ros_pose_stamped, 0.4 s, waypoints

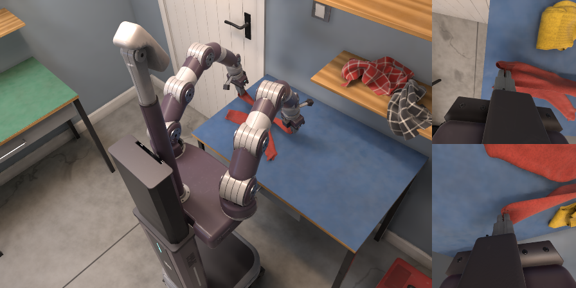R 556 -62 856, 26 0 -97, 16 99 4, 3. L 591 292 853, 20 -1 -98, -1 -100 1, 3. Base. Camera -384 -659 2066, 41 51 -76, 70 -71 -9
right_pose: {position: {x: 0.5561, y: -0.0618, z: 0.8557}, orientation: {x: 0.083, y: 0.988, z: 0.009, w: 0.131}}
right_gripper: {position: 0.0026}
left_pose: {position: {x: 0.5910, y: 0.2923, z: 0.8531}, orientation: {x: 0.995, y: -0.003, z: 0.101, w: 0.005}}
left_gripper: {position: 0.0032}
base: {forward: 0.0000, left: 0.0000, turn_left: 0.000}

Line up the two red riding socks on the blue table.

right_pose: {position: {x: 0.4875, y: -0.0517, z: 0.8017}, orientation: {x: 0.215, y: 0.973, z: 0.016, w: 0.083}}
right_gripper: {position: 0.0024}
left_pose: {position: {x: 0.5435, y: 0.2832, z: 0.7996}, orientation: {x: 0.998, y: 0.034, z: 0.058, w: 0.001}}
left_gripper: {position: 0.0004}
base: {forward: 0.0002, left: 0.0000, turn_left: 0.000}
